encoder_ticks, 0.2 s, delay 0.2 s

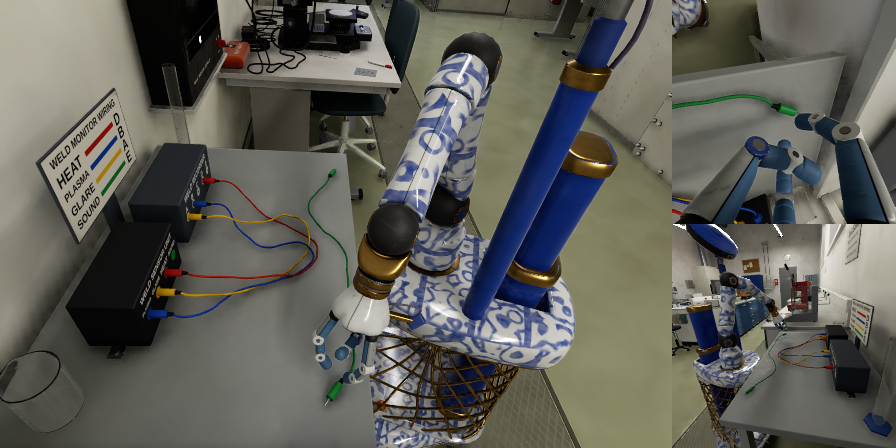R joints -54 6 24 120 -9 31 10, 184 441 57, 12 38 -92, 25 88 40, 33, tips 0 28 102, 20 11 146, -20 12 147. Torso joints 499. Base. Camera 131 776 650, 19 -74 -65, -95 -30 7
1439,2120,2326,3411,1940,2403,2162,33,0,28,102,20,11,146,-20,12,147,499,0,0,2048

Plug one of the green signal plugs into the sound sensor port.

1434,2126,2328,3407,1939,2404,2168,33,0,28,102,20,11,146,-19,12,147,499,0,0,2048
